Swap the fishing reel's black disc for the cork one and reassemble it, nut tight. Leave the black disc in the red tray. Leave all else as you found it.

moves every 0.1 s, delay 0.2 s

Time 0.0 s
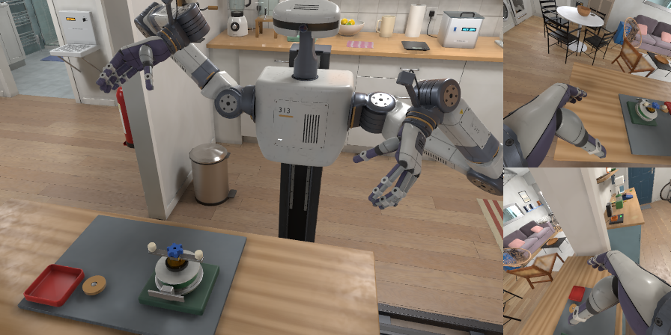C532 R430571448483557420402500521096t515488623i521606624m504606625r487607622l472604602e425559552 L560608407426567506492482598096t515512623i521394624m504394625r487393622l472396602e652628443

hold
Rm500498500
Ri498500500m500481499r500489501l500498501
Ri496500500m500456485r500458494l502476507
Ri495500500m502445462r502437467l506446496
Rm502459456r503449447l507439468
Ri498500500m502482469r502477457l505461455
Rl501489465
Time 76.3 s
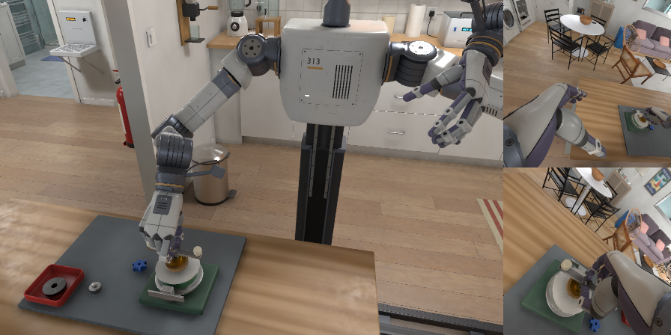C532 R457647392499600497481497402008t518531607i518561608m506545562r490542556l478542551e441626493 L578570403426567507492482598096t515512623i521394624m504394625r487393622l472396602e671591438

R500504500
hold
hold
Rt499505498i501495498
Rt500500501i500499500
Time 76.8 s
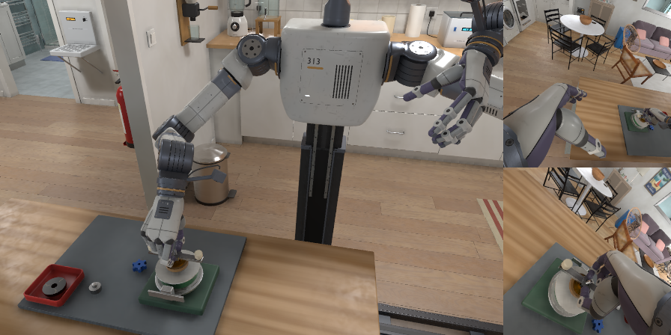C532 R458649392499600497481497402008t518531607i518561608m506545562r490542556l478542551e442627494 L578570403426567506492482598096t515512623i521394624m504394625r487393622l472396602e671591438

Rt500498500i500502500
R499501500t500495501i499504500
Rt499489499i499511499m500499503r500499502l500499501
Rt498484500i498516499m500499506r500497503l501497503
Rt498489500i499511499r500498506l500499504
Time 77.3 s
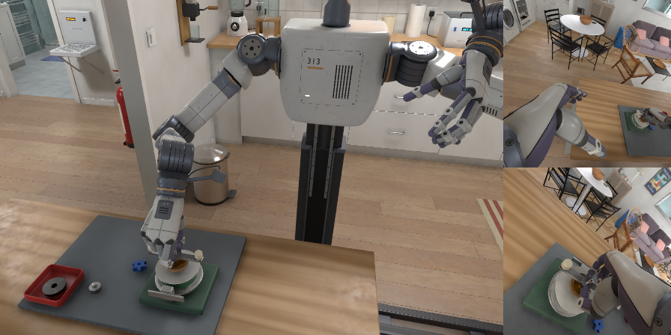C532 R457650392499600497481497402013t518527607i517564608m506545562r490542556l478542551e442627494 L578570403426567507492482598096t515512623i521394624m504394625r487393622l472396602e671591438

Rt499496500m500500506l500499503
Rm500500506r500500503l500501504
Rr500500502l501499504
Rt500501500m500500503r500500502l501499504
Rr500500502
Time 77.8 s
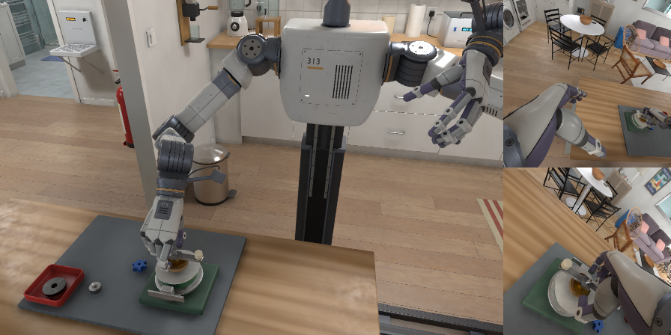C532 R457650392499600497481497402030t516516607i516577607m506544572r490540562l478540556e442627494 L578570403426567506492482598096t515512623i521394624m504394625r487393622l472396602e671591438

R500493500r500500502
R500480500r500500502
R491472504
R474475513500502500500
R458484522501503500500
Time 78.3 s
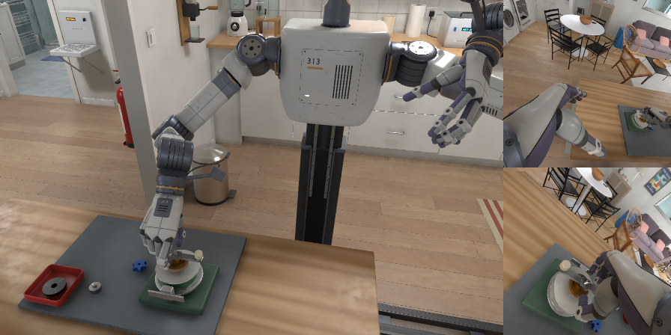C532 R457645392499600496481496402029t516516607i516577607m506544574r490540566l479539559e440625493 L578570403426567507492482598096t515512623i521394624m504394625r487393622l472396602e671591438

R450494527501503499500
R451508526501503499500
R456523523501504500500
R469538516
R482549509500503500500
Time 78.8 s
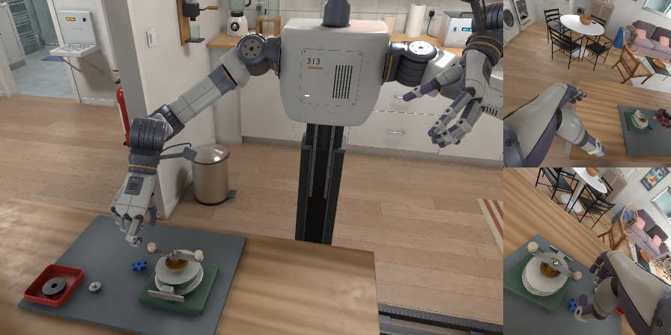C532 R437642402500600498476498403029t516516607i516577607m506544574r490540566l479539559e432621506 L577570403426567506492482598096t515512623i521394624m504394625r487393622l472396602e671591438

R493550503500502500500
R498543501
R500528500e503506503
R501514500
R500503500500501500500
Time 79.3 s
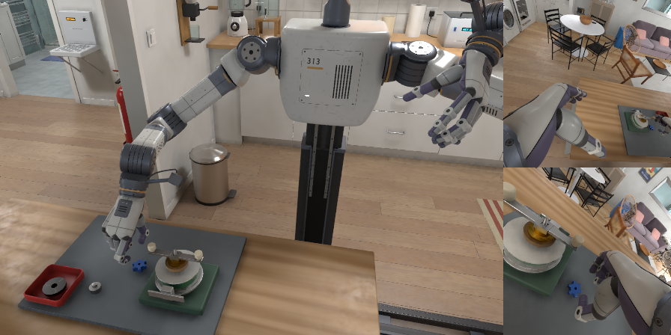C532 R430663406500600498473498404029t516516607i516577607m506544574r490540566l479539559e434626512 L578570403426567506492482598096t515512623i521394624m504394625r487393622l472396602e671591438

hold
hold
R500509500500499500500
R500518500500498500500
R500522500
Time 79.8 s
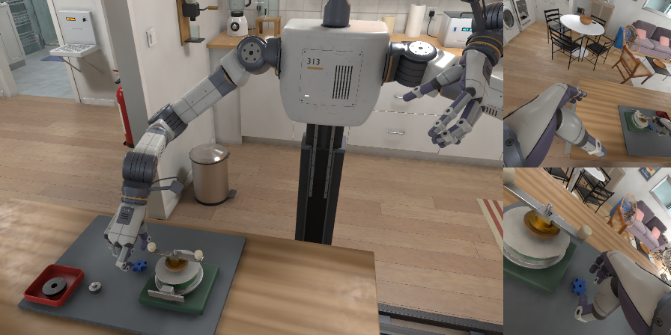C532 R431665406500600498472498404029t516516607i516577607m506544574r490540566l479539559e434626512 L578570403426567506492482598096t515512623i521394624m504394625r487393622l472396602e670591438

R500518500
R500511500
hold
R500500500
hold
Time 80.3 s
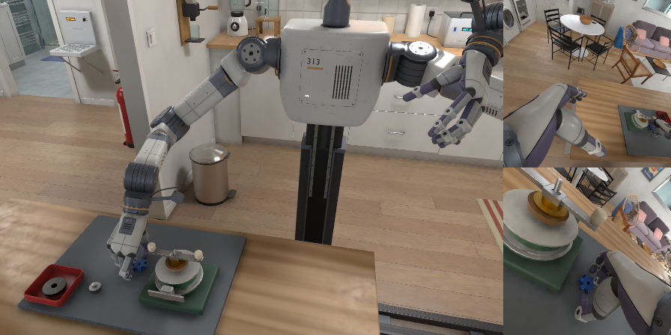C532 R431673406500600498474498403029t516516607i516577607m506544574r490540566l479539559e436628513 L578570403426567507492482598096t515512623i521394624m504394625r487393622l472396602e670591438

hold
Rt501513499i501489500
hold
Ri501488500
Ri501490501
Rt499494500i500499499
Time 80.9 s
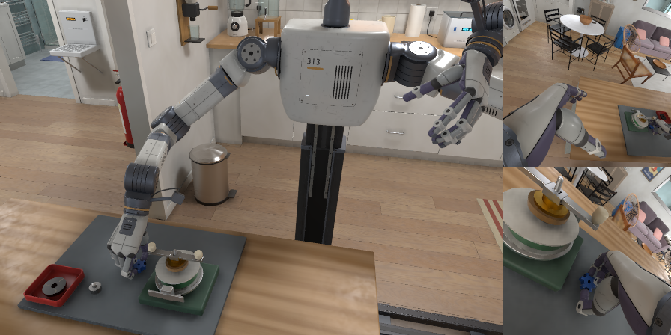C532 R431672406500600498474498403014t517527607i517568608m506544574r490540566l479539559e436628513 L578570403426567507492482598096t515512623i521394624m504394625r487393622l472396602e670591438

Rt500498499i501497497m500500497r500500498l500501498
Rt500502498i501496496r500500497l501500497
Rm500500497l501500497
Rt501507498i501493498m500500497r500500497l501500497
Ri501492498m500500497r500500497
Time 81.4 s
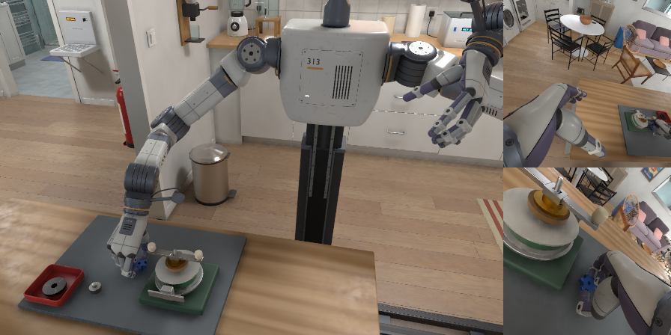C532 R431673406500600498474498403015t516525606i518565606m507544571r490540564l479539557e436628513 L578570403426567507492482598096t515512623i521394624m504394625r487393622l472396602e670591438

Rt501506498m500500497l500500498
Rm500500497r500500497l500500498
Ri502491497m500500497l500500498
R500499500
R500492500500499500500m500500497r500501498l500501498
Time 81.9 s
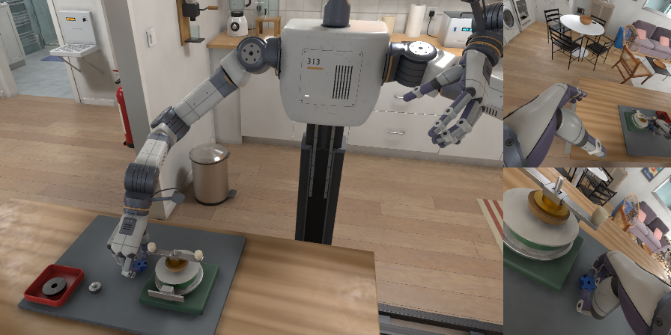C532 R431672406500600498474498403014t517526607i518565608m507544566r490539559l479539553e436628513 L578570403426567506492482598096t515512623i521394624m504394625r487393622l472396602e670591438

R500483500500497500500
R499468500500493500500
R500457500500489500500i501491496m500501499r499501499l500501499
R500447499500485500500
R502442499500482500500
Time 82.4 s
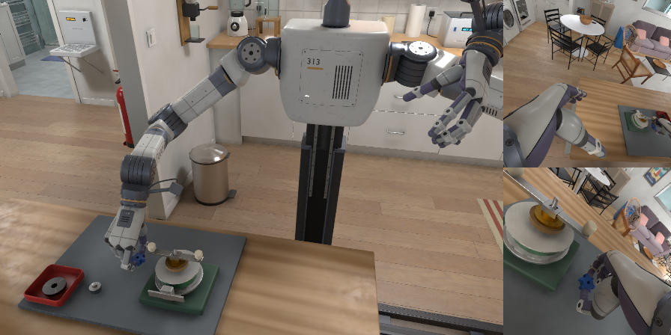C532 R430662406500600498482498402014t517526607i518565608m507544563r490541557l479541551e433624513 L578570403426567507492482598096t515512623i521394624m504394625r487393622l472396602e670591438

R505444497500480500500r500502499l500501500
R510452494500479500500
R516465491500478499500
R521476489500478499500
R525487487500478500500
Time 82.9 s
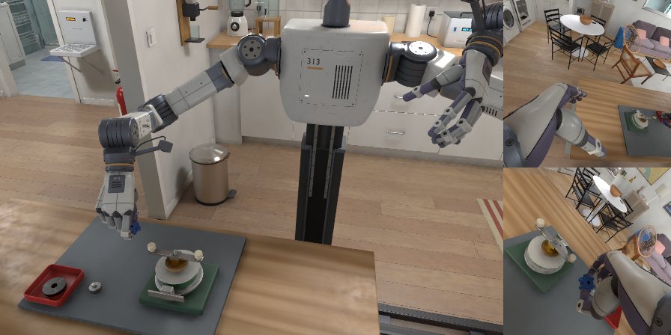C532 R433640404500600498510498401014t517526607i518565608m507545563r490543556l478542551e429616509 L578570403426567506492482598096t515512623i521394624m504394625r487393622l472396602e670591438

R528494485500478500500
R529499485500478500500
R530502484500479500500
R530503484500479500500
R530503485500479500500
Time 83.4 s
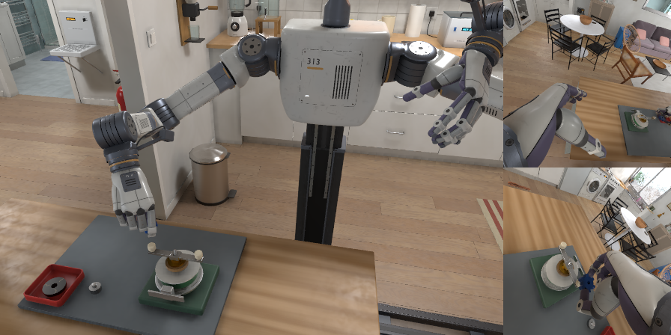C532 R447635397501600498549498413014t517526607i518565608m507545563r490543556l478542551e433615494 L578570403426567506492482598096t515512623i521394624m504394625r487393622l472396602e670591438

R525502487500482500500
R520501490500487500500
R511500494500493500500
hold
hold
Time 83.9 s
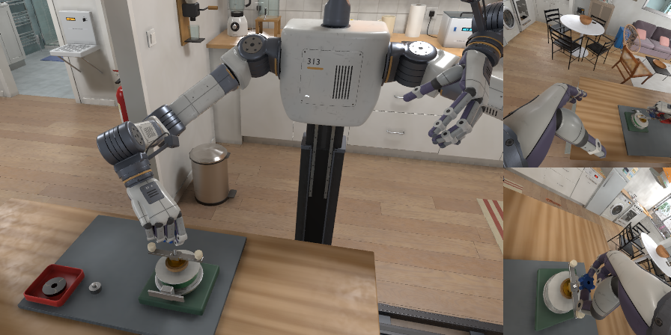C532 R458636392501600498570498428014t517526607i518565608m507545563r490543556l478542551e438615484 L578570403426567506492482598096t515512623i521394624m504394625r487393622l472396602e670591438

hold
R500500500
R500502500
R500510500
R500519500
R500520500
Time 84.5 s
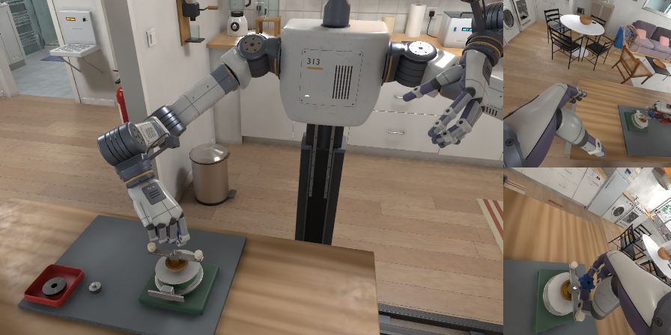C532 R458636392501600498570498428014t517526607i518565608m507545563r490543556l478542551e438615484 L578570403426567507492482598096t515512623i521394624m504394625r487393622l472396602e670591438

R500514499
R500508499
R500507500
R500507501
R500507500
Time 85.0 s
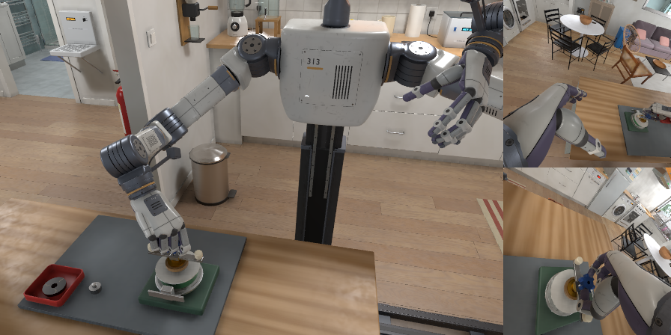C532 R458643391501600498570498428014t517526607i518565608m507545563r490543556l478542551e439618485 L578570403426567507492482598096t515512623i521394624m504394625r487393622l472396602e670591438

hold
hold
R499501500500515500500
R499501500501531500500
R499501500500542500500
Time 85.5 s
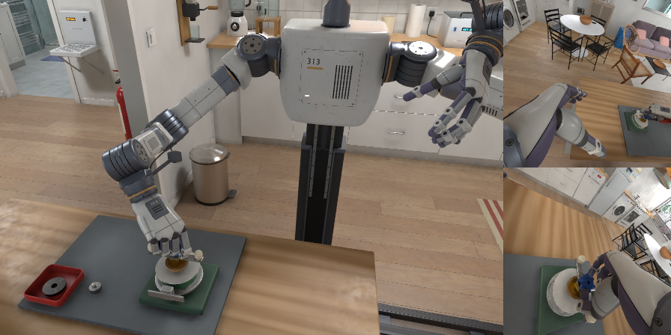C532 R458645392501600498569498428014t517526607i518565608m507545563r490543556l478542551e439619486 L578570403426567506492482598096t515512623i521394624m504394625r487393622l472396602e670591438

R499501500500544500500
R499501500500544500500
R499501500500544499500
R499501500500544499500t499505497i501491495
R499501500500543500500
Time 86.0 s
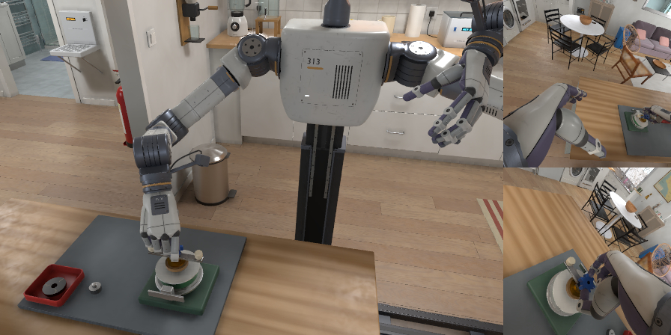C532 R458645392500600499516499401014t517526607i518565608m507545563r490543556l478542551e438622493 L578570403426567506492482598096t515512623i521394624m504394625r487393622l472396602e670591438

R499501500500543500500
R499501500500544500500
R499501500500544500500
R500501500501543500500
R500501500501543500500
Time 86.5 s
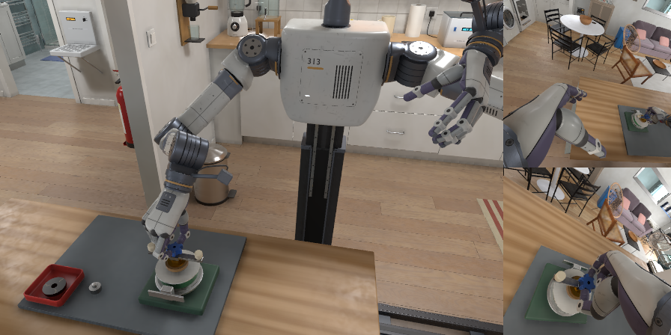C532 R458645392499600498447498415014t517526607i517565608m507545563r490543556l478542551e445628487 L578570403426567506492482598096t515512623i521394624m504394625r487393622l472396602e670591438

R500501500501541500500
R500500500500528500500
R499499500
R499497500t502507496i502490496
R499496500501500500500
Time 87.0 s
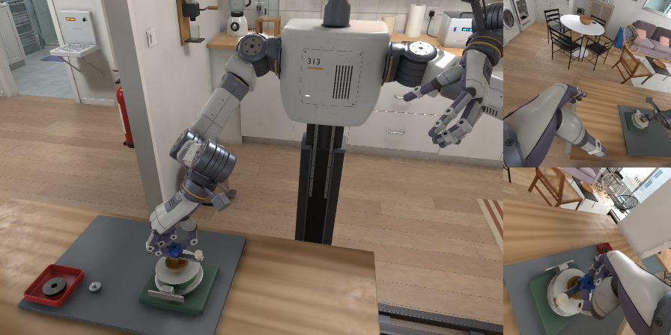C532 R458645393499600499406498465014t516526607i517565608m507545563r490543556l478542551e458630475 L578570403426567506492482598096t515512623i521394624m504394625r487393622l472396602e670591438

hold
hold
R500499500t501506497i501492497
R499501500t500502499i500497499
Rt500499500i500501500
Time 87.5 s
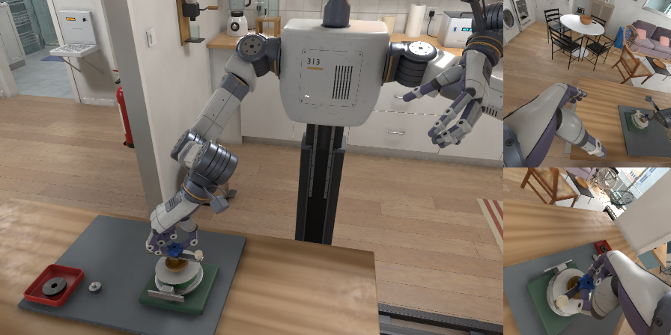C532 R458645393498600500406498467014t517526608i518564608m507545563r490543556l478542551e458629474 L578570403426567507492482598096t515512623i521394624m504394625r487393622l472396602e670591438

R499501500500500500500t500496500i500503500
Rt500494500i500506500
R500501500500499500500t498486504i498519503m500499505r500500503l501498503
R500500502499495501500t498482513i497523515m500499506r500499504l500499503
R499499504498490501500t500483516i498518516m500500506r500498507l500499504
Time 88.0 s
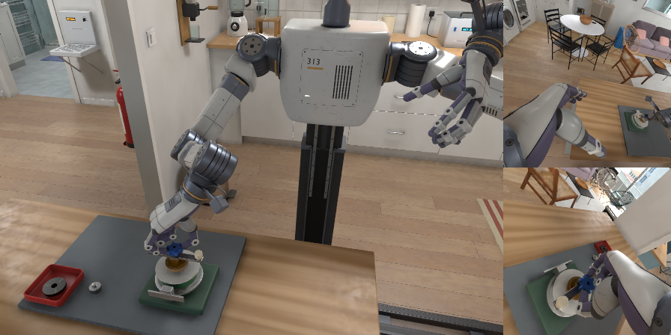C532 R458645393498600499406498467021t517521608i518569609m507545563r490543556l478542551e458629474 L578570403426567507492482598096t515512623i521394624m504394625r487393622l472396602e670591438

R498499505497485502500t501492511m500500506r500499504l500499502
R497499506497481503500t500498504m500500505r500501503l501498504
R497499507497479503500m500499504r500500502l501499504e479500526
R497498507496479503500t500499500r500500502e478498527
R497498507496479503500t499499500
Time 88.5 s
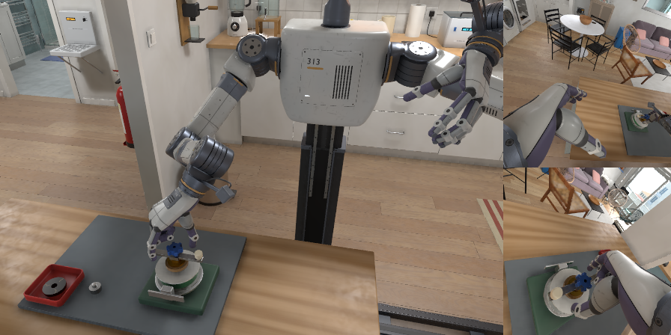C532 R457644395495600494417493445048t516504624i515591626m507544573r490542563l479539558e451631483 L578570403426567507492482598096t515512623i521394624m504394625r487393622l472396602e671591438

R498499506496479503500r500499501l500500501
R497499506496479503500r500499501
R497499506496479503500
R497498507496479503500r500500501
R497498507496479503500
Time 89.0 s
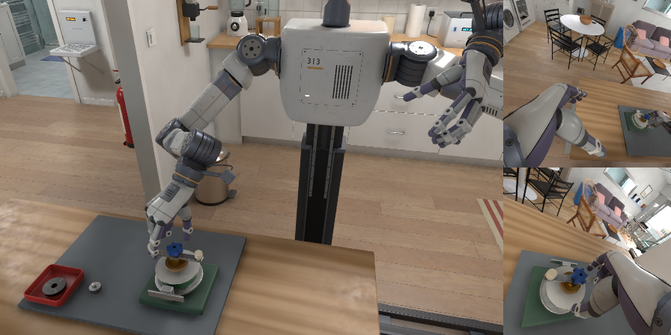C532 R455644397493599487439485422049t515503624i515591626m507543574r490540565l479539560e444630493 L578570403426567507492482598096t515512623i521394624m504394625r487393622l472396602e671591438

R497499507496479503500
R497498506496480503500
R498499505497483502500
R498499504498487502500
R499500503499492501500
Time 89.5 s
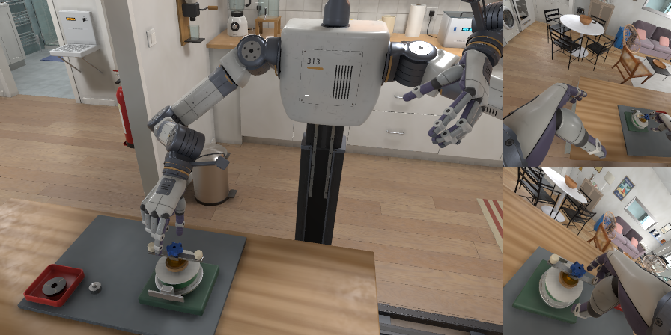C532 R454643400494597478472477407049t515503624i515591626m507543574r490540566l479539560e434624508 L578570403426567507492482598096t515512623i521394624m504394625r487393622l472396602e671591438

hold
hold
hold
R505502501
R510503504
R509503506
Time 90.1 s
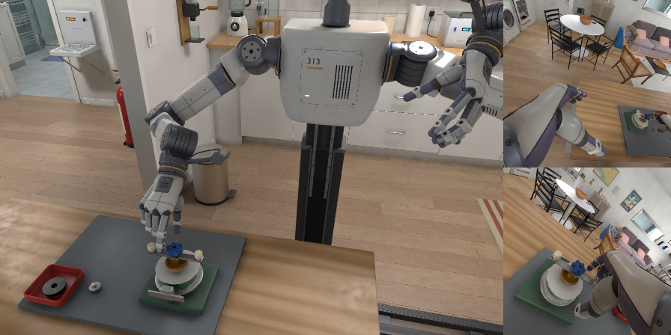C532 R454643401495597476479476405049t515503624i515591626m507543574r490540566l479539560e432623511 L578570403426567506492482598096t515512623i521394624m504394625r487393622l472396602e671591438

R504501507
R502501509
R503500511i500496500
R506500511
R509500511i501494500e497497507
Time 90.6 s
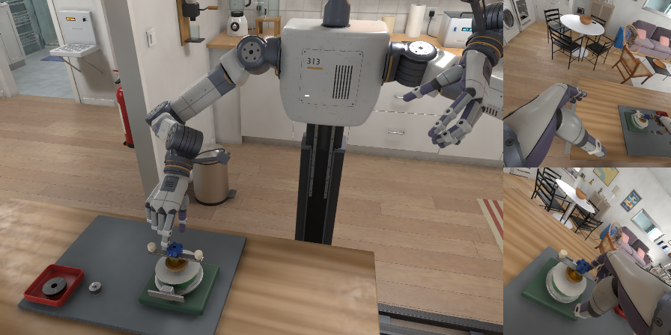C532 R456644403495597476479476405051t515503624i514594625m507543574r490540566l479539560e432623513 L578570403426567507492482598096t515512623i521394624m504394625r487393622l472396602e671591438

R514500508i503494501
R519500505i504493501
R522501498i505495501
R521502491
R512500485i501503500
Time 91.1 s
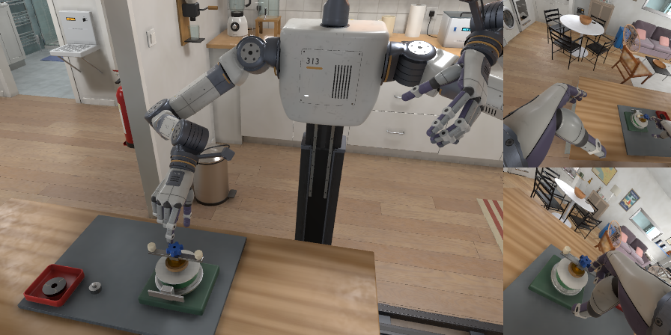C532 R459643408494597476477475406047t515503624i512587625m507543574r490540566l479539560e432623515 L577570403426567506492482598096t515512623i521394624m504394625r487393622l472396602e670591438

R505500483i500505500
R497500483i499508500
R491500484i499508500
R487500488i498508499
R482501493i498508499
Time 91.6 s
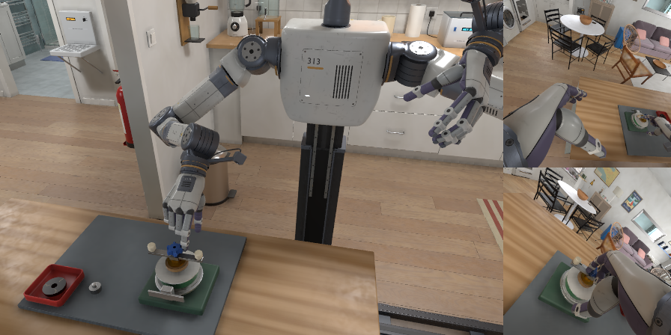C532 R465644401495597476479476405047t515503624i517585626m507543574r490540566l479539560e436627507 L578570403426567506492482598096t515512623i521394624m504394625r487393622l472396602e671591438

R481500501i497506499
R482500507i498503499
R486500513
R491500516i498498500
R499500517i498497500
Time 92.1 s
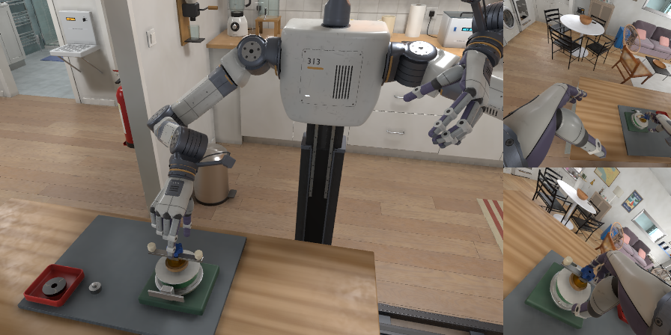C532 R459644400495597476479476405051t515503624i515595625m507543574r490540566l479539560e434625508 L578570403426567507492482598096t515512623i521394624m504394625r487393622l472396602e671591438

R505500516i499495501
R511500513i500493501
R517500509i502492501
R521500502i504491502
R524501495i504492501
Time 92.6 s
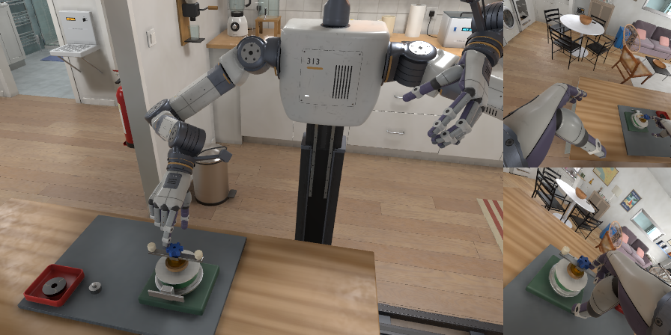C532 R457644407494597476478476406052t515503624i511597624m507543574r490540566l479539560e432623515 L577570403426567507492482598096t515512623i521394624m504394625r487393622l472396602e671591438

R520503487i504498501
R511502482i501501500
R501501482i500505500
R494500484i500507500
R488500487i500507500
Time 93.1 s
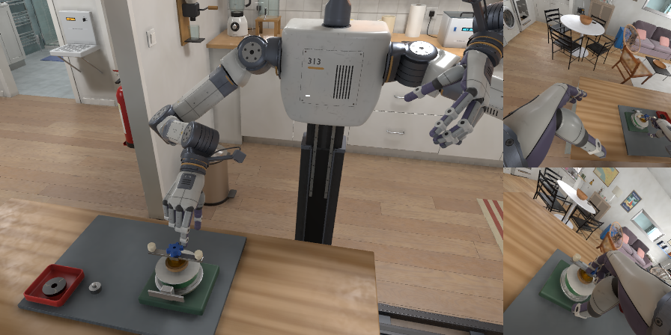C532 R466644403495597476479476405046t515503624i515584626m507543574r490540566l479539560e436627508 L578570402426567506492482598096t515512623i521394624m504394625r487393622l472396602e671591438

R484500490i499509499
R480500496i498510499
R480500503i497506499
R483500511i497504499e490490515
R488500515i497501499
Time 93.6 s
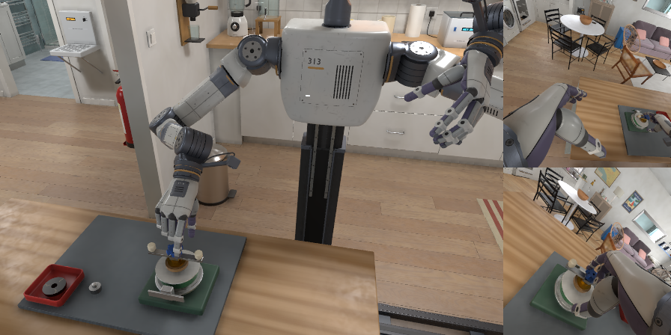C532 R461644399495597477479476405050t515503624i517593626m507543574r490540566l479539560e435625508 L578570402426567507492482598096t515512623i521394624m504394625r487393622l472396602e671591438

R496500517i498498499
R503500517i499496500
R509500514i499494501
R514500511i501492501
R519500505i503491502
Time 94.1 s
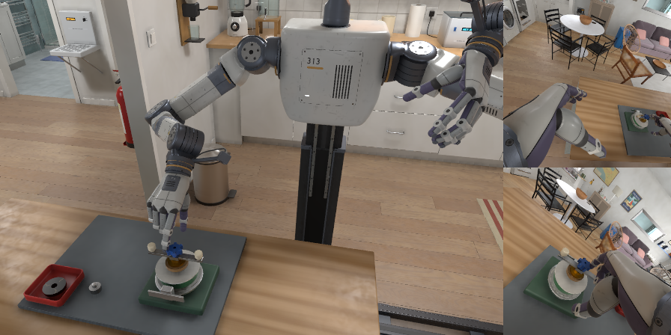C532 R457644405495597476478476405053t515503624i512597624m507543574r490540566l479539560e432622515 L578570403426567507492482598096t515512623i521394624m504394625r487393622l472396602e671591438

R523500499i504490502
R524501491i504493501
R517503483i504500501
R506501481i501503500
R498501484i500507500
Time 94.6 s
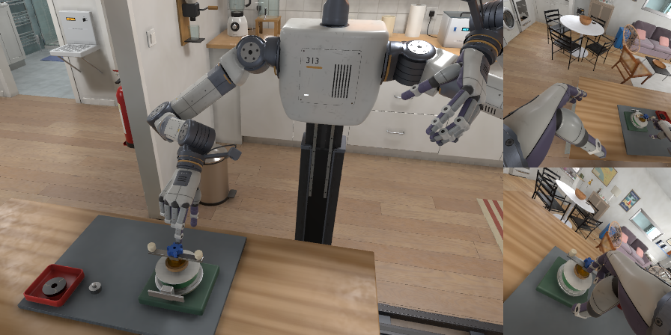C532 R465644406495597476478475406046t515503624i515584625m507543574r490540566l479539560e435626511 L578570403426567506492482598096t515512623i521394624m504394625r487393622l472396602e671591438

R496500490i499508499
Ri499508499
Ri499509499
Ri498509499
hold
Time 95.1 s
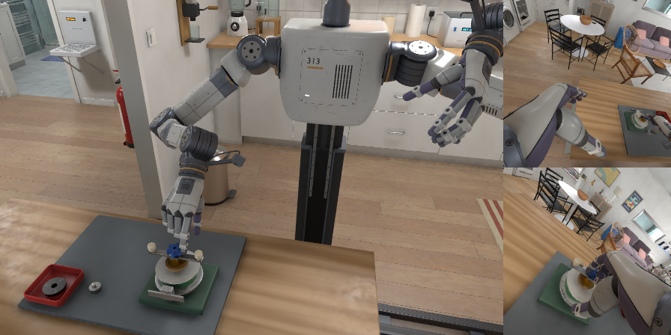C532 R465644401495597476479476405047t515503624i516587626m507543574r490540566l479539560e436627507 L578570403426567506492482598096t515512623i521394624m504394625r487393622l472396602e671591438

hold
R495500498
R490500494
R485500494i498501499
R481500498
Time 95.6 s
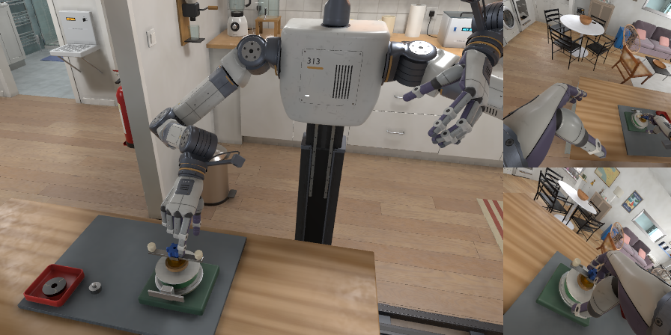C532 R465644400495597476479476405050t515503624i516593625m507543574r490540566l479539560e436627507 L578570403426567506492482598096t515512623i521394624m504394625r487393622l472396602e671591438

R482500505i498500500
R485500511
R491500515i499498500
R497500517i499496500
R504500516i499495501
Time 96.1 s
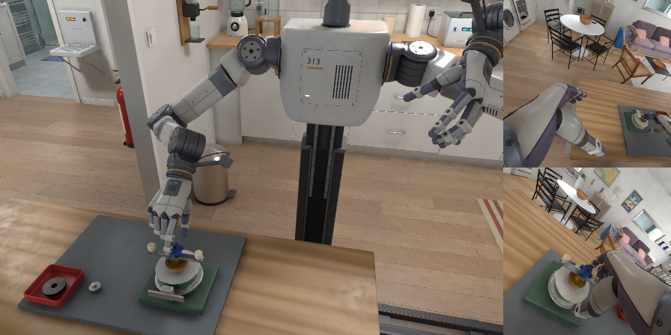C532 R457644401495597476479476405052t515503624i514595625m507543574r490540566l479539560e433624511 L578570403426567507492482598096t515512623i521394624m504394625r487393622l472396602e671591438

R510500514i500494501
R515500510i502493501
R520500504i503492501
R523501496i504493501
R521503489i504498501
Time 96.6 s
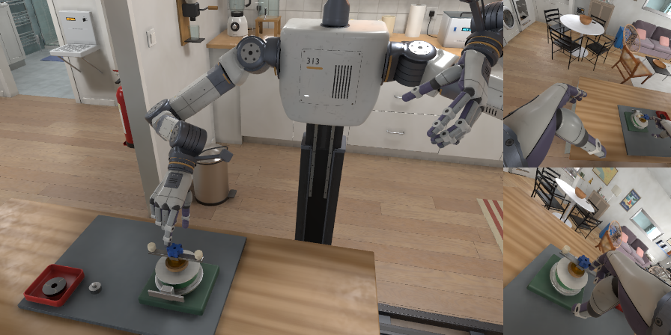C532 R458644407494597476477476406051t515503624i511593625m507543574r490540566l479539560e432623515 L577570403426567507492482598096t515512623i521394624m504394625r487393622l472396602e670591438

R512502483i502502500
R504501483i501504500
R496500484i500506500
R491500486i500506500
R486500489i499508499
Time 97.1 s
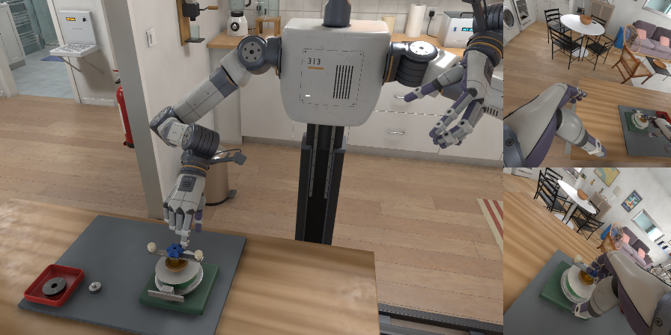C532 R465644402495597477479476405047t515503624i516585626m507543574r490540566l479539560e436627508 L578570403426567506492482598096t515512623i521394624m504394625r487393622l472396602e671591438

R481500494i498510499
R480500500i497508499
R483500505i497505499e491492509
R486499501i496503499
R485498491i496500499
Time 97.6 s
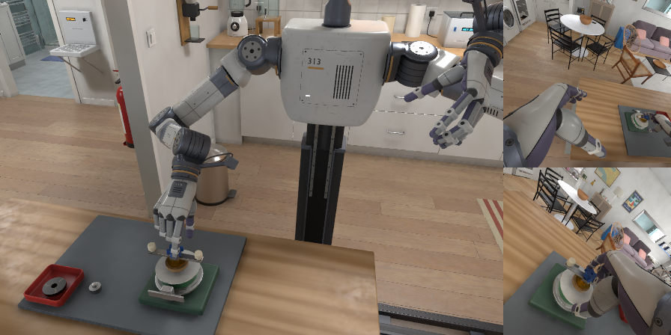C532 R460645399495597477479476405051t515503624i517594626m507543574r490540566l479539560e435625508 L578570402426567507492482598096t515512623i521394624m504394625r487393622l472396602e671591438

R487498487i496498500
Ri500496500
Ri502496501
R500500501
hold
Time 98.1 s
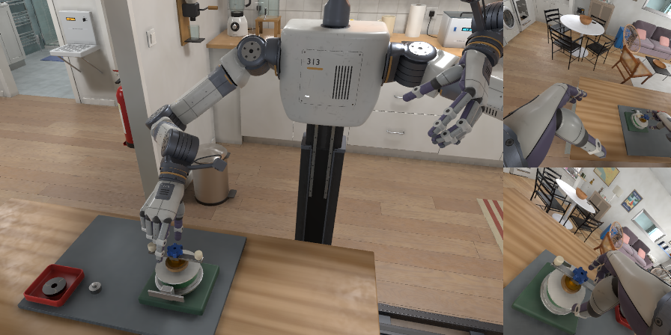C532 R455644396495597477479476405050t515503624i513593625m507543574r490540566l479539560e434624506 L577570402426567507492482598096t515512623i521394624m504394625r487393622l472396602e670591438

R500500500500499500500t500502498i500495495
R500501498501496500500t501508493i500489484
R500501497502491501500t501512484i501489483
R501501497504486501500t501510484i500498492
R501500497504483501500t500502492i501498496
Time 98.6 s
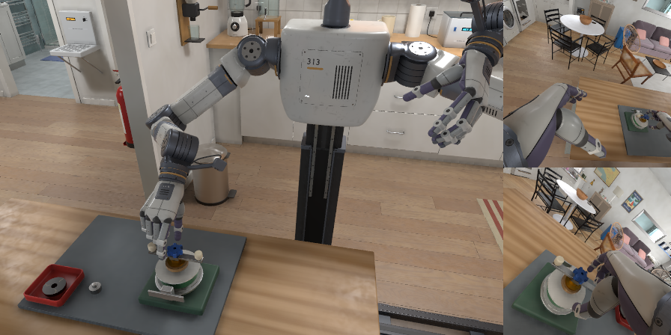C532 R455644396495597477480476405042t515506622i515584620m507543574r490540566l479539560e434624506 L578570403426567507492482598096t515512623i521394624m504394625r487393622l472396602e670591438

R502501496505482501500t500500498i501497498
R501501495505482501500t500501499i501498498
R502502495505481501500i500500499
R502502496505481500500
R502502496505481501500t500500499
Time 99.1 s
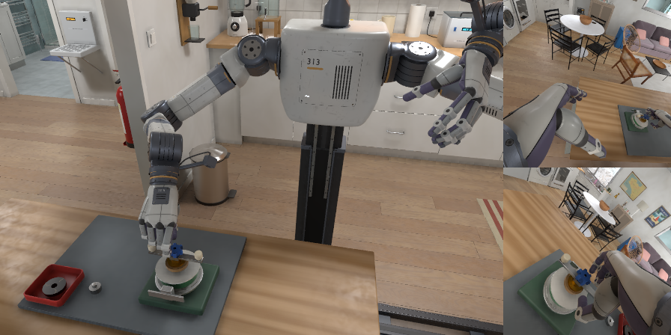C532 R456645395499599483507483402030t516515608i516577608m507543574r490540566l479539560e432619504 L578570403426567506492482598096t515512623i521394624m504394625r487393622l472396602e670591438

R503502497505481501500
R503502496505481501500
R503502496505481501500
R503502496504482501500
R502502497504483501500
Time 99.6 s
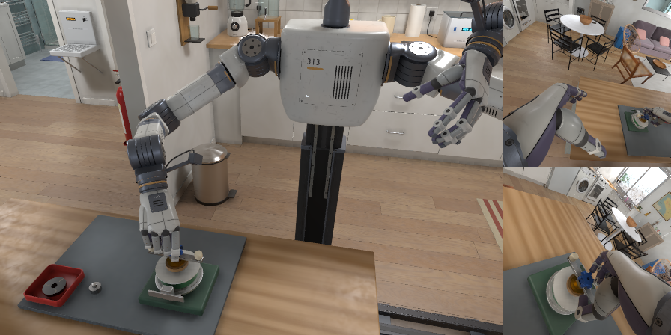C532 R457646393501600491537491408029t516516607i516578607m507543574r490540566l479539560e432616498 L578570403426567506492482598096t515512623i521394624m504394625r487393622l472396602e670591438

R502501498504486500500
R501501498503489500500
hold
hold
hold
